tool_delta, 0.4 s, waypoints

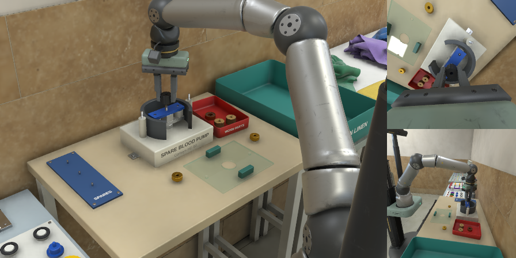R -63 569 1105, 1 100 0, -99 1 15, 27. Camera 710, 1 52 86, 100 -1 0

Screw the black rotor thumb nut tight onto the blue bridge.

R501501508500500500474
